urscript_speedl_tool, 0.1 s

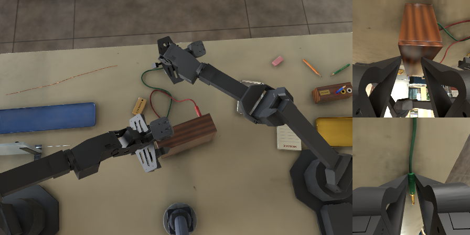R -29 957 497, -8 95 31, -35 -32 88, 10. L -32 836 191, 58 79 20, -32 0 95, 34. Camera 972, 0 95 30, 100 0 0

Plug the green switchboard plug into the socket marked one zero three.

speedl(in_tool([0.000, 0.000, 0.000, 0.00, 0.00, 0.00]), a=5) # right
rq_move(255) # right
speedl(in_tool([-0.006, -0.028, 0.005, 0.03, -0.01, 0.07]), a=5) # left
rq_move(202) # left
